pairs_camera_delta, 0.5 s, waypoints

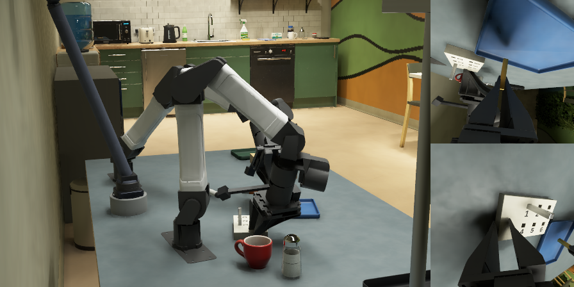R 90 202 1383, -12 80 58, -34 -58 74, 22. L 150 124 1551, 19 82 -54, 97 -7 24, 7. Camera 526, -2 -98 -22

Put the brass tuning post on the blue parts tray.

R: rotation rx=+0.1 ry=-0.1 rz=+0.0 grip=-1 | L: position x=-1 y=+19 z=+5 rotation rx=+0.2 ry=-0.1 rz=+0.3 grip=-5
